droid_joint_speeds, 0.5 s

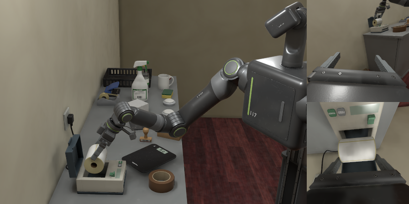R joints 35 24 85 6 -91 32, 670 -392 169, 48 -28 -83, 50 87 0, 104. L joints 21 32 42 -57 78 -128, 579 338 58, 52 -85 -7, -83 -48 -30, 110. Torso joints 762. Camera 1113 882 950, -45 -80 -39, -88 48 1

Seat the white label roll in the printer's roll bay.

[-0.05, -0.03, -0.08, -0.03, 0.11, 0.01, 0.10, 0.00, 0.00, 0.00, 0.00, 0.00, 0.00, 0.00, 0.000]
